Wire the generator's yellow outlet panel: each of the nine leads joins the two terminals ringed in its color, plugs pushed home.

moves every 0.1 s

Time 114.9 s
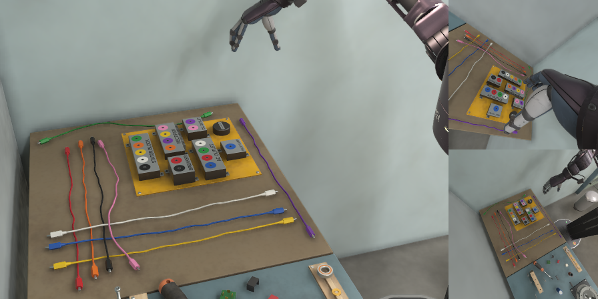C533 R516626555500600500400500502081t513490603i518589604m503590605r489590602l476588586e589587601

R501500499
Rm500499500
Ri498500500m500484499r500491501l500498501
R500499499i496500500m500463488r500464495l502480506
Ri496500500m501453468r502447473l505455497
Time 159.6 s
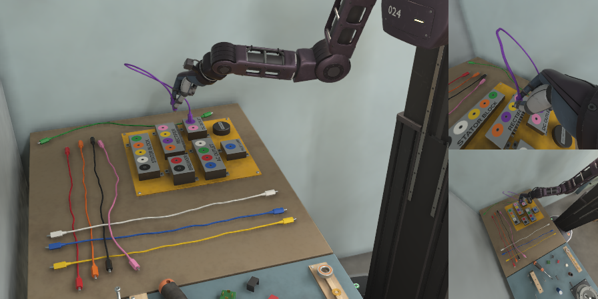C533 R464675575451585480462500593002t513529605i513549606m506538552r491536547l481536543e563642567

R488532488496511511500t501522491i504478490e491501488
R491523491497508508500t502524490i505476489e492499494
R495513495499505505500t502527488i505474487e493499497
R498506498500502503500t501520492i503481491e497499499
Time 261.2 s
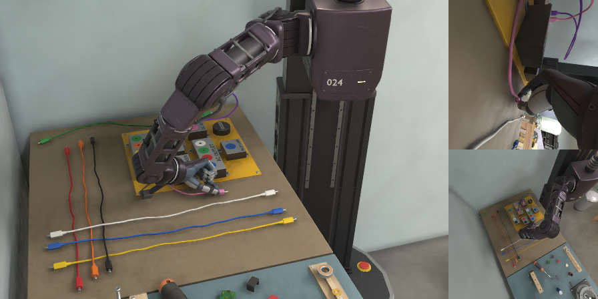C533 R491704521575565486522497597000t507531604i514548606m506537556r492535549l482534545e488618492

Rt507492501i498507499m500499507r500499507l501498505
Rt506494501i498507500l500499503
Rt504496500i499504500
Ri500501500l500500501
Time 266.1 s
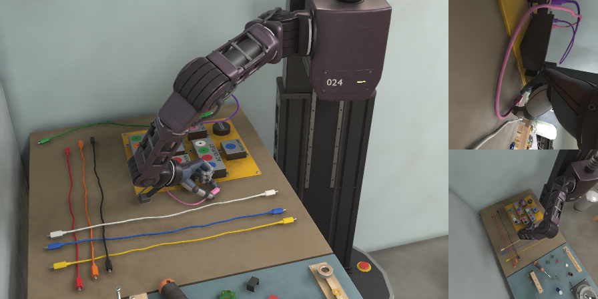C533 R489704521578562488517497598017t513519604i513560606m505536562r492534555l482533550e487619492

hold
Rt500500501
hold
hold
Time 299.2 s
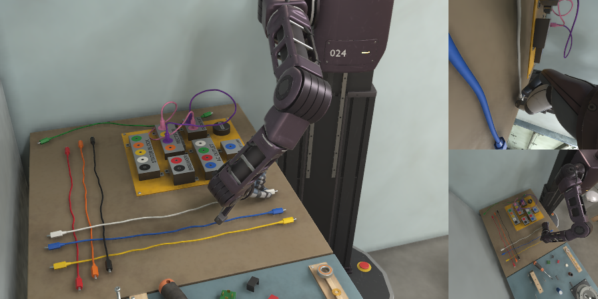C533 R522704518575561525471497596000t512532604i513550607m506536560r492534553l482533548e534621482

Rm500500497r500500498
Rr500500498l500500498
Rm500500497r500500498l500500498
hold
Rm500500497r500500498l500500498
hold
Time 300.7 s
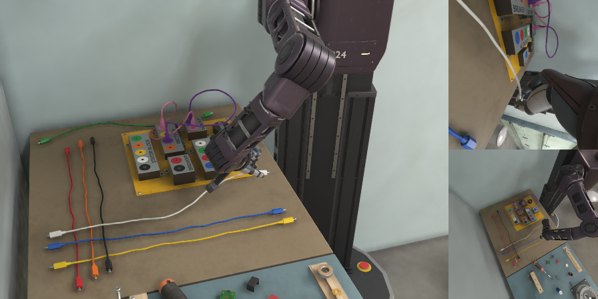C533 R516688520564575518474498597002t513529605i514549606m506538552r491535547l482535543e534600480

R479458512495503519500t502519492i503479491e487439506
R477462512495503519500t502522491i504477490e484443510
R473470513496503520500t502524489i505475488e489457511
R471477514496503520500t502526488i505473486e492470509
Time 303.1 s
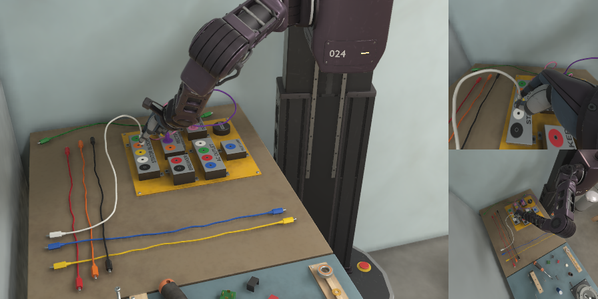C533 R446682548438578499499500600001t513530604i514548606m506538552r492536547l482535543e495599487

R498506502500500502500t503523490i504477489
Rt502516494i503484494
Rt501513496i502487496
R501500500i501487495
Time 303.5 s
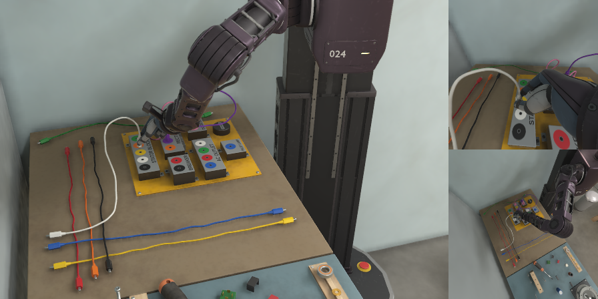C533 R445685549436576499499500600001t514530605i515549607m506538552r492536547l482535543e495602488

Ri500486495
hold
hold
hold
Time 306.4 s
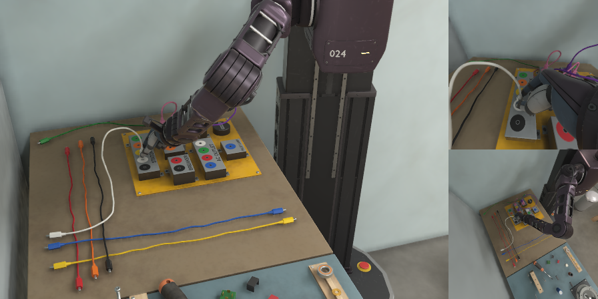C533 R445693547438578500499499600000t510531604i514549606m506538552r492536547l482535543e501613486

hold
hold
R501500501
R501501503t505524489
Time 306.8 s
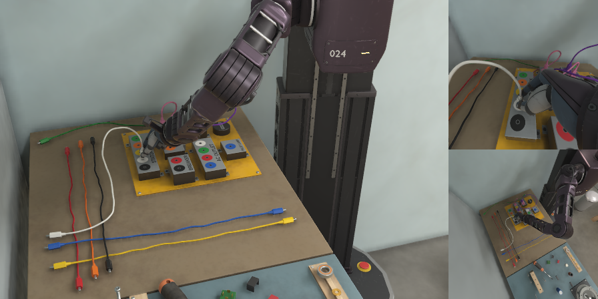C533 R446693547438578500499499600000t509531604i514549606m506538552r492536547l482535543e501612486

R501502504
R501503503
R501505502
R501505501
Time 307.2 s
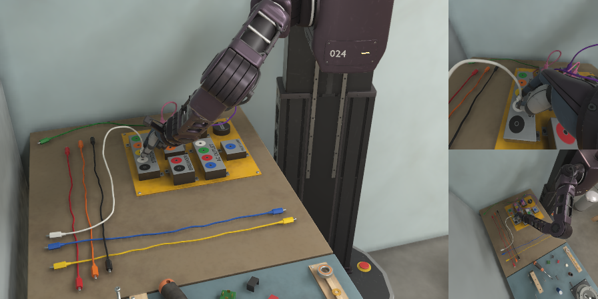C533 R446693548438578500499499600000t510530604i514548606m506538552r492536547l482535543e500613486

R500503501t505525489i504474487
R500501502
R500499503
R500497504
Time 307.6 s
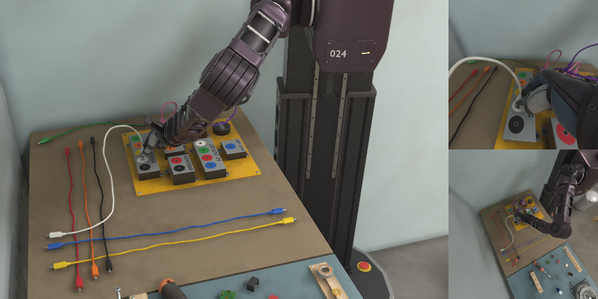C533 R446693549438578500499499600001t512530604i514548606m506538552r492536547l482535543e499612487

hold
hold
hold
hold
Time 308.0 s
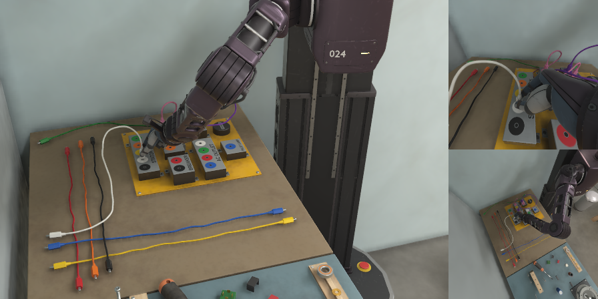C533 R445693549438579500499499600001t512530604i514548606m506538552r492536547l482535543e498612487

R501498500
R501499499t505532482i506468481
R501500498t506534481i507466479
R501501497
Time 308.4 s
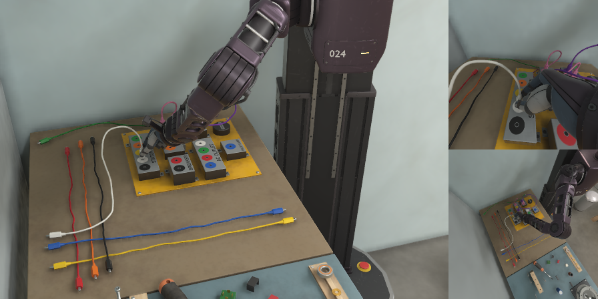C533 R445693549438579500499499600000t512531604i514548606m506538552r492536547l482535543e499612487

R501503498t505530484i506468482
R501505498t504523490i504476488
R501506499
R501507498t504526488i505472486
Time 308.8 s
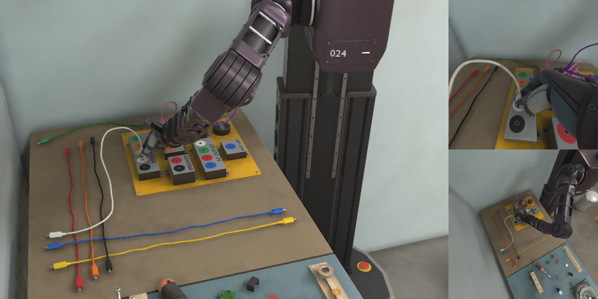C533 R445694548438578500499499600000t513531604i514549606m506538552r492536547l482535543e500614486

Rt504529485i505469483
Rt504532483i506467480
Rt504533481i507465478
R500505498
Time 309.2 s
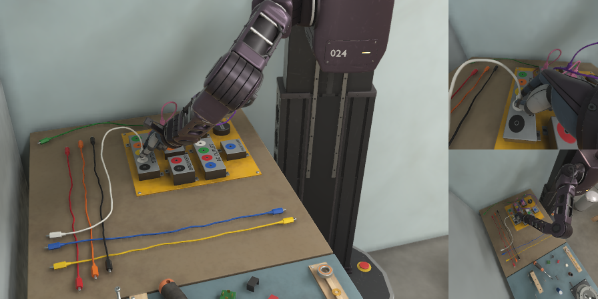C533 R446694548437578501499499600000t514531604i514549606m506538552r492536547l482535543e501614486

hold
R500505499500496500500e504508500
R500505500500490500500e508514500
R500505500499484499500e510519501
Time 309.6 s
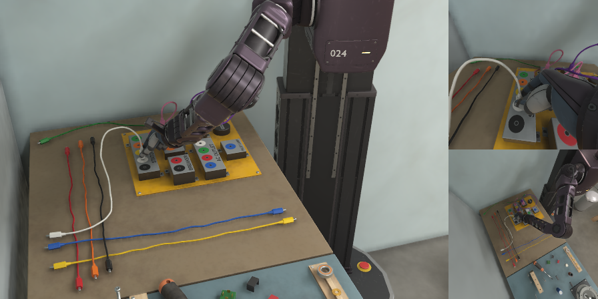C533 R445694548437578499496498600000t514531604i514549606m506538552r492536547l482535543e502616486

R500505500499480499500e510522502
R500506499499482499500t502532482e507520503
R501506497499495499500e501506501
R501505495499510499500e498493499
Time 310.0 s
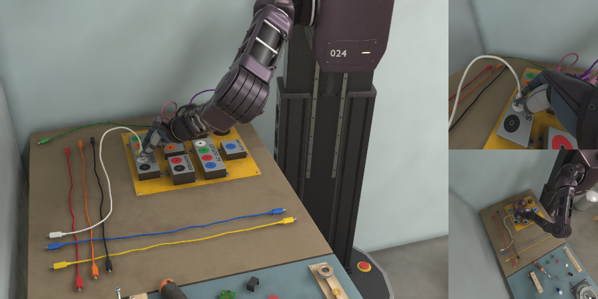C533 R445694549439578486476498597000t516532604i513549606m506538552r492536547l482535543e505622486

R500505494499519499500e500489497
R499505494500522499500e505495497
R499505494500522499500
R500505494499522499500t500532482
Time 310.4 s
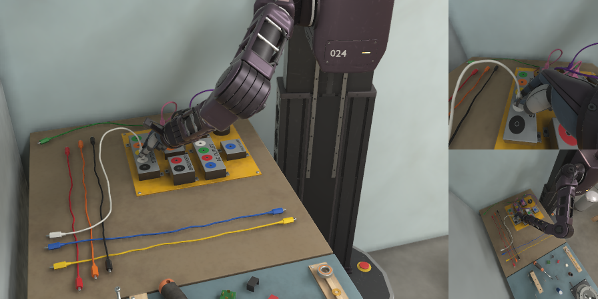C533 R445694549437578500499498600000t516532604i513549606m506538552r492536547l482535543e506619485

R500505494499522500500e515516500
R500505495499519500500
R500506496499504499500
R500506499499489499500
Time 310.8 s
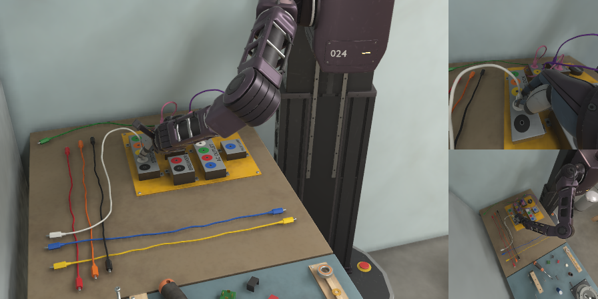C533 R445694548439578516524499597000t514532604i514549606m506538552r492536547l482535543e510623485

R500505500500480500500
R501504500500480500500
R501503499500486500500
hold
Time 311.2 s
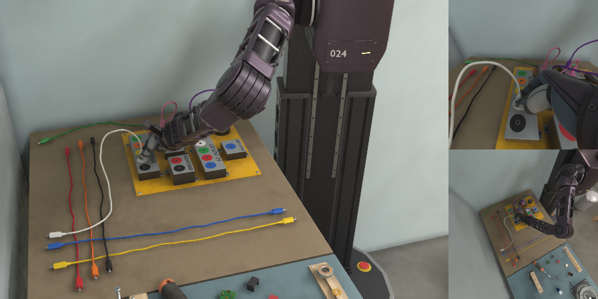C533 R445695548437578502501498600000t514531604i513549606m506538552r492536547l482535543e505619485

hold
hold
R500504499499491500500e495502502
R500505500499483500500e497510504
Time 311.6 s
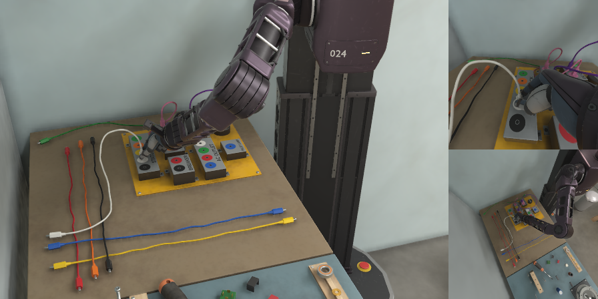C533 R445695548437578499497498600000t514531604i513549606m506538552r492536547l482535543e505619486

R501506501499478499500t501532483e503518504
R501507500499480499500e508522504
R501507498499493499500e503510502
R501507496499509499500e497494499
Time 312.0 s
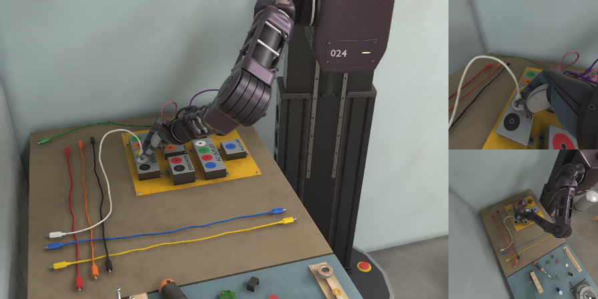C533 R445695549439578485475499597000t515530604i514547606m506538552r492536547l482535543e506624487

R500507495500519499500t499534481e497490498
R500507495500522499500t502533481
R500507495499522499500
R500507495499522498500
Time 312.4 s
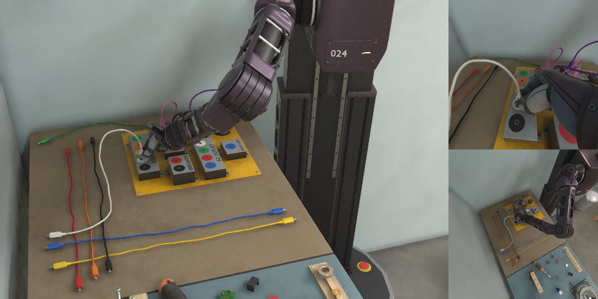C533 R445695548437577502502499600000t514531604i514548606m506538552r492536547l482535543e507620485

R499507495499522498500
R499508496500520499500
R500508497500506499500
R501508500500491499500
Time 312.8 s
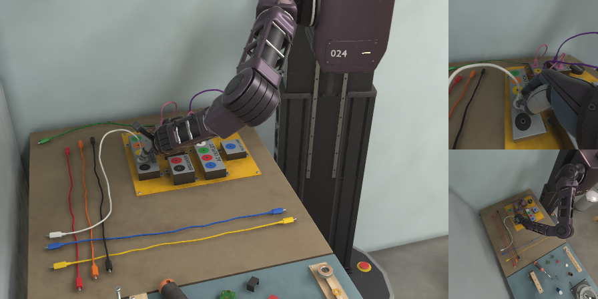C533 R445695548439578516524499597000t512533603i514550606m506538552r492536547l482535543e509623485

R501508501499481499500
R501508502499480499500
R501508501499486499500
R501508500500493499500
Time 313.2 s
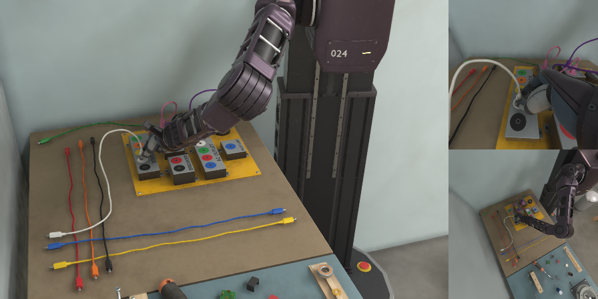C533 R445696548437578502502499600000t514532603i514549606m506538552r492536547l482535543e506620486

hold
hold
hold
R500506499t501517493i503480491
R500505499t501500500i500499500
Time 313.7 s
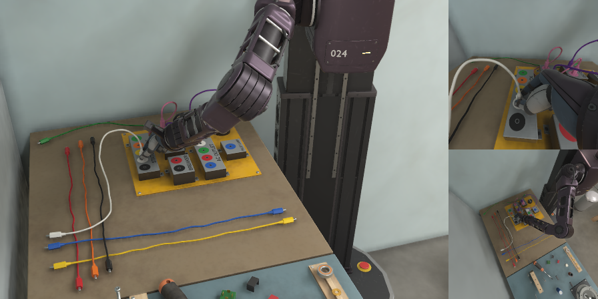C533 R445696548437577501499498600000t514532603i514549606m506538552r492536547l482535543e506620486

R500504499t500498500i500502500
R500503498t500497500i501504500
R500500499t499494500i500505499m500500502r500500501l500500501
R502497500t498494501i499504499m500499506r500497503l501497503
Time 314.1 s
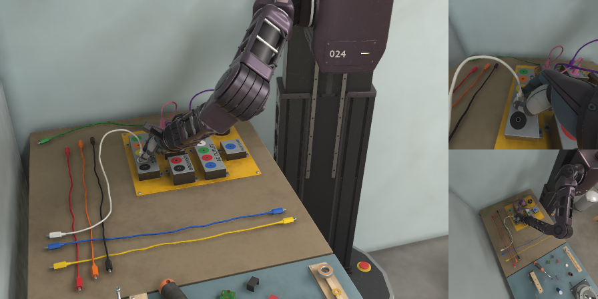C533 R445697548438578500499499600004t515529604i514553606m506538552r492536547l482535543e506620486

R503493501t499497501i499502499m500499507r500498505l500499503
R504491501t499499501i499500500m499499506r500499503l500499505
R505487500t499500500i499498500m499500502r500500502
R507483500i500498500m500500502r500500502l501499503
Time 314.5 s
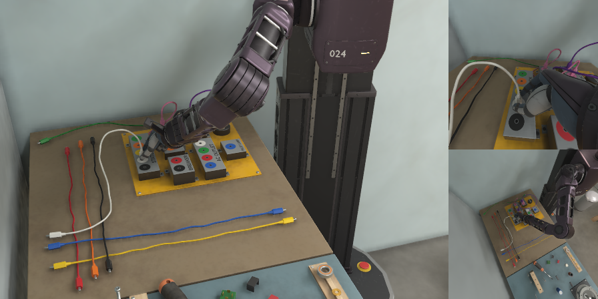C533 R446693548438578500499499600009t513524605i513556606m505537560r492534551l482533548e505616485

R507476499499501499500m500500502l501499502
R506469498499502499500r500500502
R503461496500505498500m500500502r500500502l500500501
R500458494500507496500
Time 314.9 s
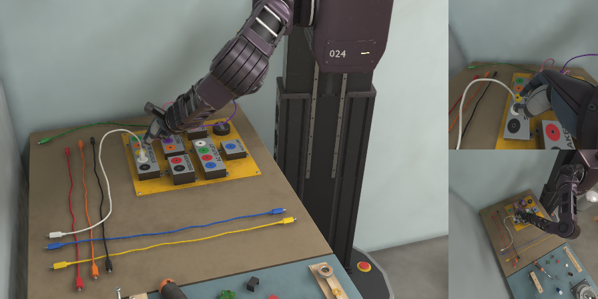C533 R448682547439579501502500600009t513524604i513555605m505536562r492534554l482532550e505604483

R496461490500509494500
R494467487499512493500r500500501
R492474484499514492500
R491479482498516491500e501490501
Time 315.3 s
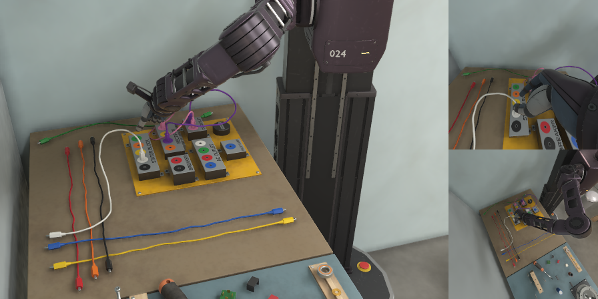C533 R446669542448585509517500599009t513524604i513555605m505536562r492534555l482533550e509593483

R491481482497516490500e493491503
R491482483497517490500e488495504
R492482483497517490500e487499504
R492483483496516491500e484502505
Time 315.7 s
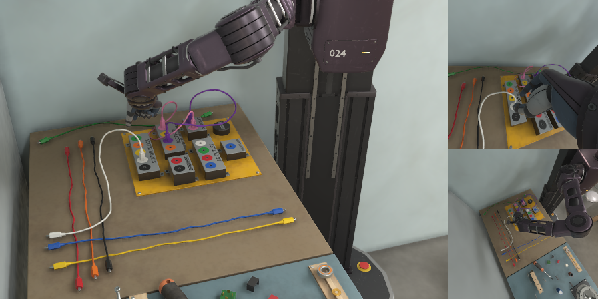C533 R443662535462591516538500592009t513524604i513554605m505536563r492534555l482533550e506590484

R493484484496515492500e484503505
R494486487496513493500e483500506
R496489491497510494500e485498506
R498493495497506496500
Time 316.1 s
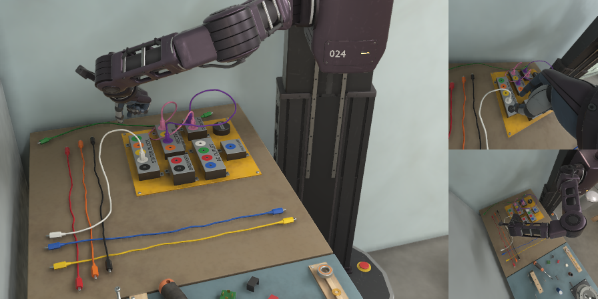C533 R440657530474595517554500584009t513524604i513554605m505536563r492534555l482533550e501590486

hold
hold
R501499500
hold
hold
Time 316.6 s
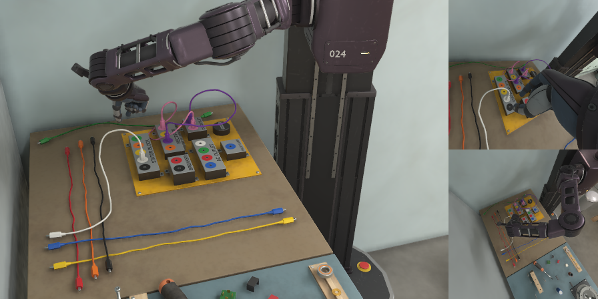C533 R440656529476596516556500583009t513524604i513554605m505536563r492534555l482533550e499590487

R501500501 B501502497
B505508487
B510517472
B515526457
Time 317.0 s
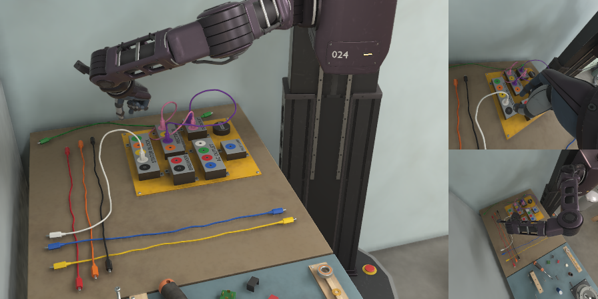C533 R441656533477596517559500581009t513524604i513554605m505536563r492534555l482533550e499590487

B520533444
B524539435
B526542429
B527543426
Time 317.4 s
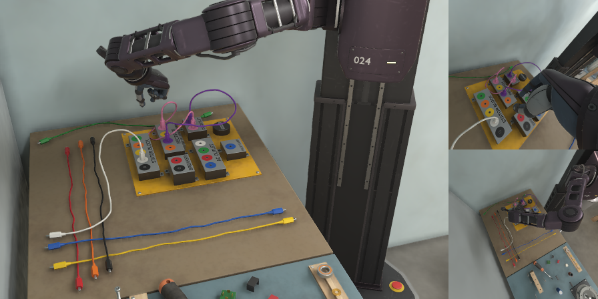C533 R452656547480596521573500569009t513524604i513554605m505536563r492534555l482533550e500590492

B527543426
B527542428
B524538435
B520532445
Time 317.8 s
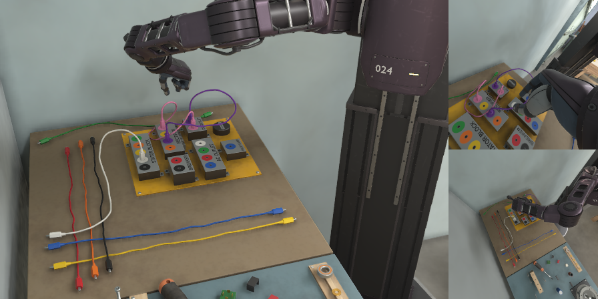C533 R467656561485596525586500550009t513524604i513554605m505536563r492534555l482533550e501590497

B515525457
B511518470
B505509485
hold
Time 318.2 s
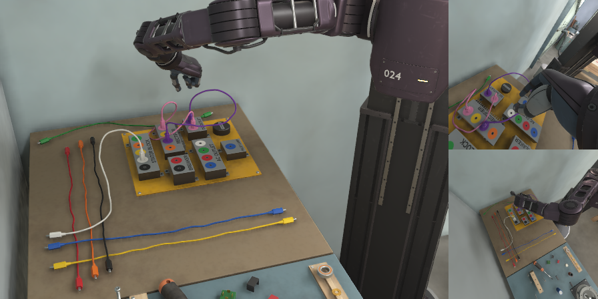C533 R473656565487596526590500544009t513524604i513554605m505536563r492534555l482533550e502590499

hold
hold
hold
hold
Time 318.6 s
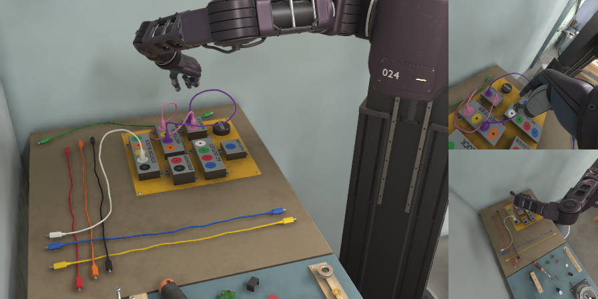C533 R472656565487596526590500544009t513524604i513554605m505536563r492534555l482533550e502590499

hold
hold
R500499500500498500500
R500499498500496500500
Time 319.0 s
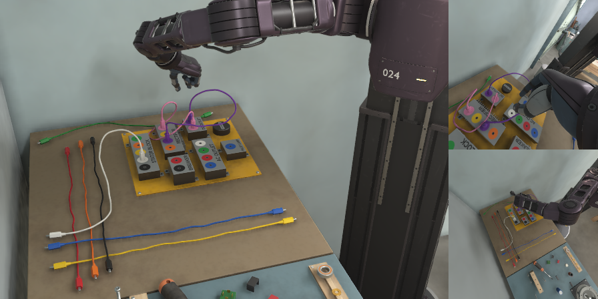C533 R472656565487596526589500545009t513524604i513554605m505536563r492534555l482533550e502590499

R498498495500491500500
R496498493500486500500
R495498491500482500500e511503486
R494498491500480500500e513502485
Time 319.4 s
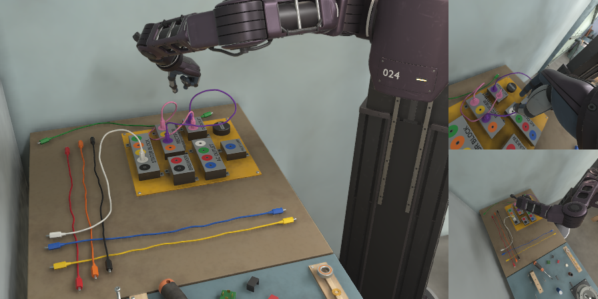C533 R470655562483596523579500561009t513524604i513554605m505536563r492534555l482533550e505589495

R493497490500479500500e513500486
R493497490499479500500
R493497490499479500500
R493498490500479500500
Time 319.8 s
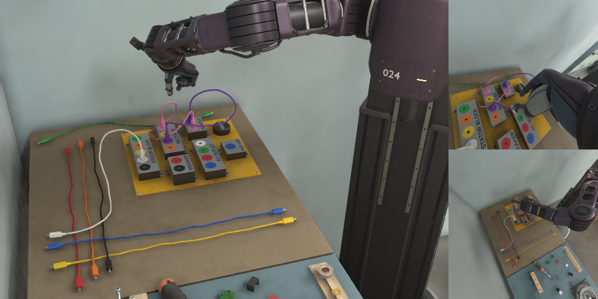C533 R467655559478596517562500579009t513524604i513554605m505536563r492534555l482533550e510588490

R493497490500479500500
R493497490500479500500e509488495
R493497490500479500500e507485498
R493497490500479500500e506484500
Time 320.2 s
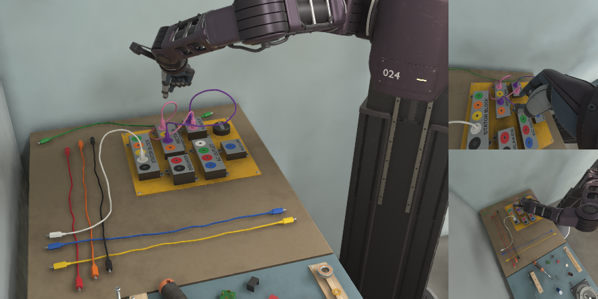C533 R463654554474596510534500594009t513524604i513554605m505536563r492534555l482533550e514584488

R493497491500479500500
R493497491500479500500
R493497490500479500500
R493497490500479500500
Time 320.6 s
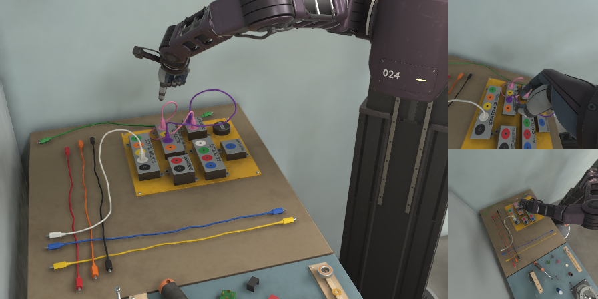C533 R460653550473596502506500600009t513524604i513554605m505536563r492534555l482533550e516578488

R493498490500479500500
R493497491500479500500
R492497490500479500500
R492497490500479500500
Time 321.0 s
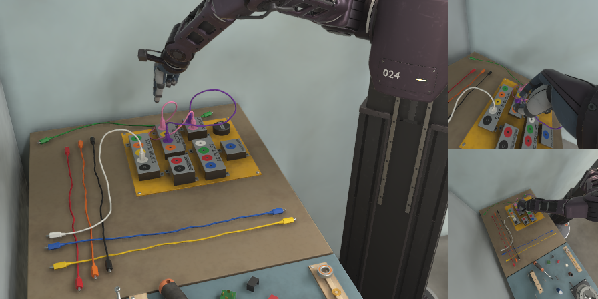C533 R456652546474596495478500598009t513524604i513554605m505536563r492534555l482533550e516570492

R492497490500479500500
R493497491500479499500
R493497490500479499500
R492498490500479500500e489476536
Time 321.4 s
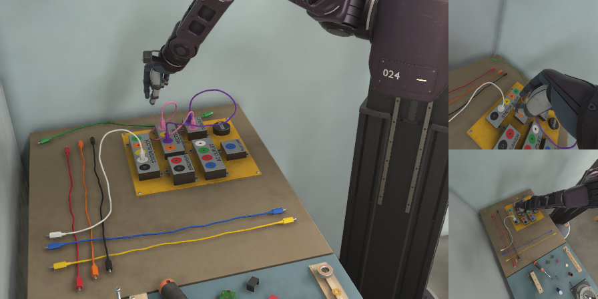C533 R453651542477597488452500588009t513524604i513554605m505536563r492534555l482533550e514561501

R492497490500479500500e488477541
R492497491500479500500
R492497491500478500500
R492498490500478500500e489487548
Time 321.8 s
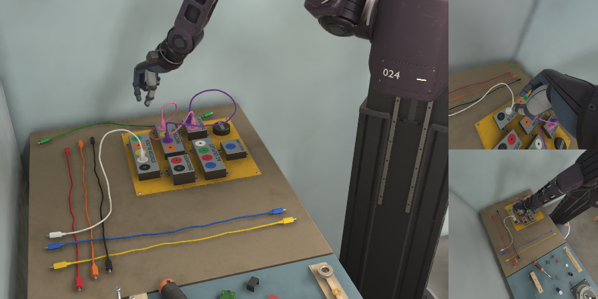C533 R450651539481597483432500573009t513524604i513554605m505536563r492534555l482533550e510553517

R492497490500479500500e490490548
R492497490500479500500e491493546
R492497490500479500500e492497544
R492497489500478500500e492500544
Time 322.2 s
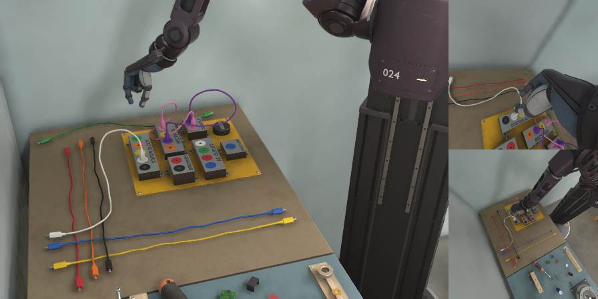C533 R446650534488597478412500548009t513524604i513554605m505536563r492534555l482533550e506550534

R492497489500478500500e493503543
R493497490500480500500e494505539
R496499494500487500500e496505526
R499499497e498503512
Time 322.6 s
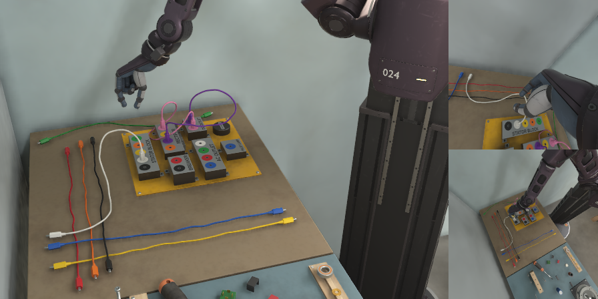C533 R444649531493597476404500527009t513524604i513554605m505536563r492534555l482533550e504551547

hold
R501499499
hold
R499499498500496500500
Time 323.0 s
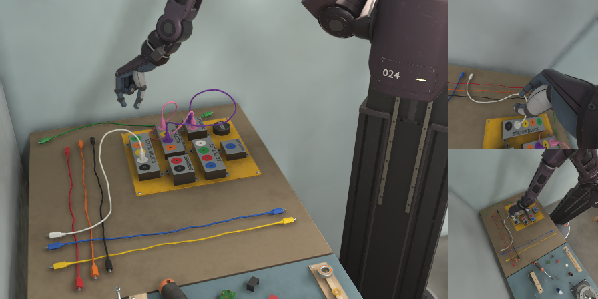C533 R444649531493597476404500527009t513524604i513554605m505536563r492534555l482533550e504551548

R496498494500488500500e496506518
R493498491500482500500e495510527
R491498490500479500500e494513529
R491498489501479500500e495513522
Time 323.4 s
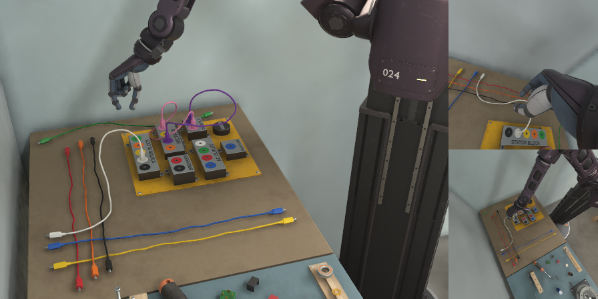C533 R441649528499597475400500507009t513524604i513554605m505536563r492534555l482533550e503554556

R491497488502480501500
R491496486504480501500
R490496485507481502500
R490497484509482503500
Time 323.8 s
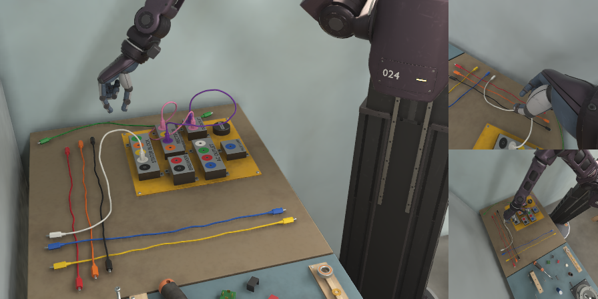C533 R437648523504598482403500478009t513524604i513554605m505536563r492534555l482533550e501557557

R489497483511482504500
R489496483511482504500e495503473
R490496483511483505500e496503472
R490496482510483506500e496504475
